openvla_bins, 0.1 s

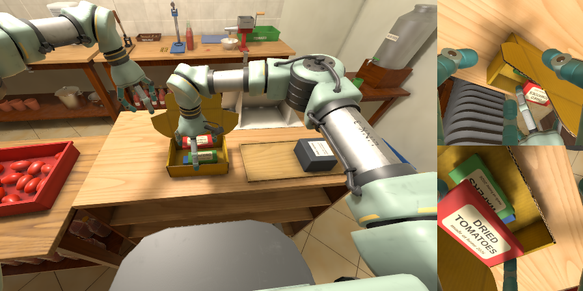R -79 9 580, 0 68 73, -82 42 -39, 133, tips 0 -76 147, 71 41 146, -57 33 148. L -256 -141 579, 17 66 73, 35 -73 58, 75, tips 0 45 146, 39 -23 146, -39 -23 146. Base. Camera 1413, 0 -68 -73

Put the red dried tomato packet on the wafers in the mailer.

130 132 133 128 128 128 232 128 128 128 128 128 128 128 128 128 128 128 128 128 128 128 134 128 128 128 128 128 128 128 128 128 128 128 128
